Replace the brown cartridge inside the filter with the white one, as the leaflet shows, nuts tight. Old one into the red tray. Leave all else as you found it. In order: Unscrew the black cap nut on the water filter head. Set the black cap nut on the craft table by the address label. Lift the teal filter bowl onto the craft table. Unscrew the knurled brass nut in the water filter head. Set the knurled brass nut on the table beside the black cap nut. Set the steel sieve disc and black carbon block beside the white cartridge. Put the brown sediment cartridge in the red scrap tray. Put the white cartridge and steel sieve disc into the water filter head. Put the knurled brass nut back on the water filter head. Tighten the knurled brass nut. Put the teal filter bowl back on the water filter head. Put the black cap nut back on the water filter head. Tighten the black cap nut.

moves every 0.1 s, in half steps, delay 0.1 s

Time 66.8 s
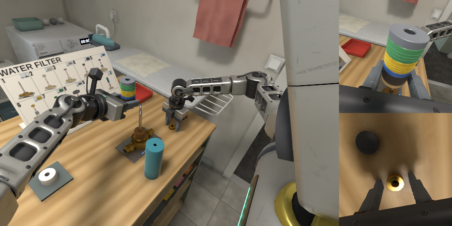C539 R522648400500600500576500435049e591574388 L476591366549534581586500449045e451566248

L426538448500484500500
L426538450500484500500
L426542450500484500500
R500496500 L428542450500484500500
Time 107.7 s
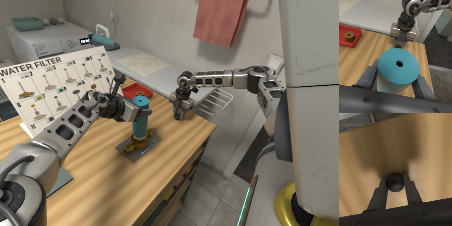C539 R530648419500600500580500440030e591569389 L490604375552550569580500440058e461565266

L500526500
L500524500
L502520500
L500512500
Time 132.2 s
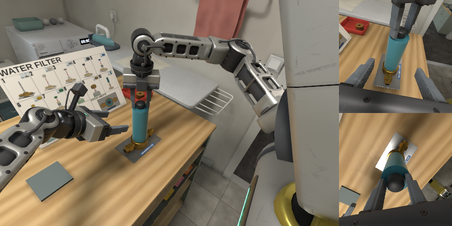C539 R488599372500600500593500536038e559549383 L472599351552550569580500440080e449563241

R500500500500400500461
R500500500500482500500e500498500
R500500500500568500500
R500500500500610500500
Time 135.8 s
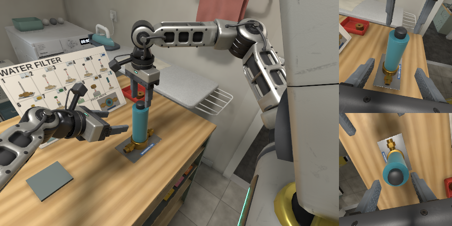C539 R488590371500600500426500567059e560533377 L472599351552550569580500440080e449562242

R553468467500472500500
R575482455500460500500
R585486448498454500500
R575488455498458498500
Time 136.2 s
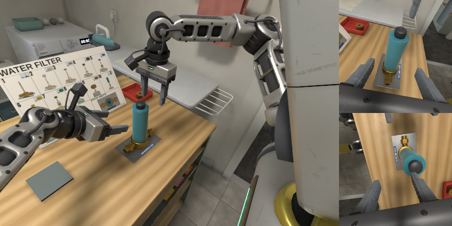C539 R503585363499600500411500546059e573531379 L472599351552550569580500440080e449563242

R557492466500470498500
R533496477500482500500
R514498490
hold
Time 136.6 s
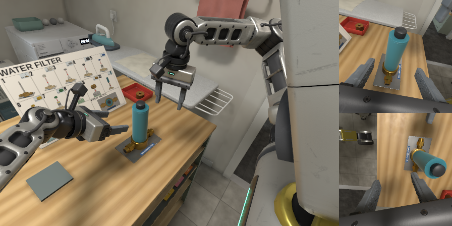C539 R511584357499600500405500531059e580532380 L472599351552550569580500440080e449563241

hold
hold
hold
hold
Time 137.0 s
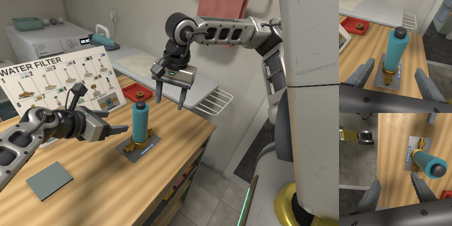C539 R511584357500600500405500532059e580532380 L472599351552550569580500440080e449563241

hold
hold
hold
hold
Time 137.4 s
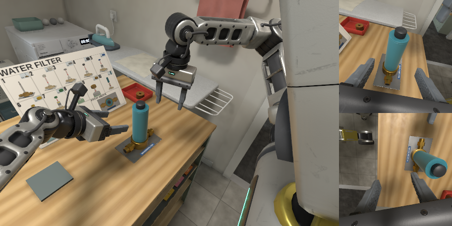C539 R511584357500600500405500532059e580532380 L472599351552550569580500440080e449563241

hold
hold
hold
hold
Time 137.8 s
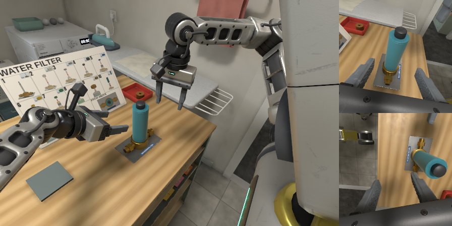C539 R511584357500600500405500532059e580532380 L472599351552550569580500440080e449563241

done
